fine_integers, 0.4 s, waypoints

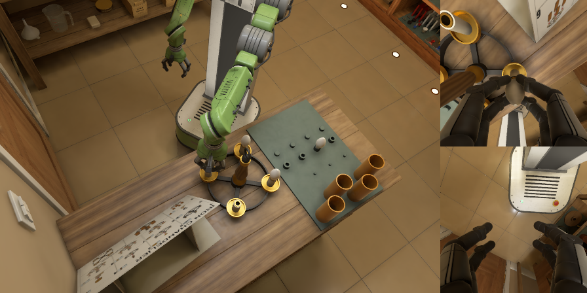R 172 -185 702, 0 0 -100, -8 100 0, 70, tips 18 -43 147, 18 43 147, -18 43 147, -18 -43 147. L 661 251 976, 0 0 -100, 31 -95 0, 6, tips 21 10 145, 18 -12 147, -18 -5 144, -18 13 146. Base. Camera 1133 437 2029, -45 -16 -88, -46 88 8
17195,-18483,70184,-1289,31365,-66,6990,1842,-4335,14685,1843,4255,14675,-1842,4255,14675,-1842,-4255,14675,66059,25101,97568,-31025,-4890,42,643,2132,1039,14487,1842,-1204,14654,-1842,-549,14396,-1842,1289,14601,0,0,0

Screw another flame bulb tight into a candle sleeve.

17198,-18490,70180,-1289,31365,-68,7008,1842,-4318,14686,1842,4290,14677,-1842,4290,14677,-1842,-4289,14677,66070,25095,97572,-31021,-4893,65,0,1832,906,14388,1842,32,14148,-1842,-215,14177,-1842,255,14198,3,-5,-2
